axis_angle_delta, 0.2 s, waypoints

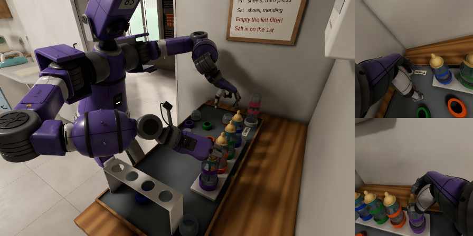R 567 -90 1069, 14 67 -73, 99 -9 12, 34, tips 15 22 124, 24 70 124, 7 73 125, -10 42 58. L 499 234 1060, 0 0 -100, -79 -61 0, 71, tips 15 -4 125, 24 -90 126, 6 -90 126, -10 -40 66. Base. Camera 733 -527 1477, -47 71 -53, 84 54 -2

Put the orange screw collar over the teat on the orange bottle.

right position: -0.2 -1.0 3.7; rotation: -0.98 0.18 0.00 1.5; gripper: 4.1; thumb: 0.0 -0.3 0.0; index: 0.0 0.4 0.0; middle: 0.0 0.2 0.0; ring: 0.0 -0.1 0.5
left position: -1.1 -3.1 -3.5; rotation: 0.00 0.00 1.00 14.0; gripper: 7.1; thumb: 0.0 0.0 0.0; index: 0.0 0.0 0.0; middle: 0.0 0.0 0.0; ring: 0.0 0.0 0.0
base: 0.0 0.0 0.0
